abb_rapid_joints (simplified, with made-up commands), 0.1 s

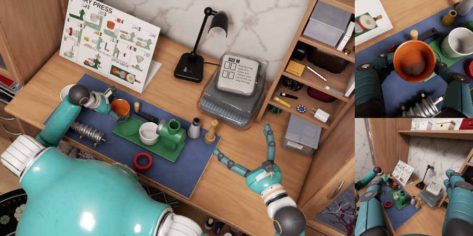R joints 12 65 72 136 122 -65 80, 311 -285 515, 66 75 -7, 74 -64 20, 126, tips 0 -75 146, 12 74 147, -12 74 147. L joints 28 23 5 129 37 -99 83, 472 208 95, 50 -32 -80, -54 -84 -1, 70, tips 0 45 146, 12 -43 147, -12 -41 147. Torso joints 437. Base. Camera -273 -296 1442, 51 18 -84, 44 -89 8
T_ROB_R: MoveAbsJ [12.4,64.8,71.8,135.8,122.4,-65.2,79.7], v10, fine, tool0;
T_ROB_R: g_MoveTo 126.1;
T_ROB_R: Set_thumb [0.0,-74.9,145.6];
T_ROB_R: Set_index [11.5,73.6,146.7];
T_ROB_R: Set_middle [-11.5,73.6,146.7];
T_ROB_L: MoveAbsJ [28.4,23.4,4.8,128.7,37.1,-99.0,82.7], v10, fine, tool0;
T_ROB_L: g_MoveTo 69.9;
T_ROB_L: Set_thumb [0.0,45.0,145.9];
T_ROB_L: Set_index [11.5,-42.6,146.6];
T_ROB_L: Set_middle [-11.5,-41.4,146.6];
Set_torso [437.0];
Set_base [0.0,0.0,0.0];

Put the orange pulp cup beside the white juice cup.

T_ROB_L: MoveAbsJ [27.9,21.6,0.0,128.9,36.8,-97.7,80.7], v300, fine, tool0;
T_ROB_L: g_MoveTo 55.1;
T_ROB_L: Set_thumb [0.0,28.7,144.0];
T_ROB_L: Set_index [11.5,-28.5,144.9];
T_ROB_L: Set_middle [-11.5,-27.4,144.8];
Set_base [-0.2,-0.2,0.0];
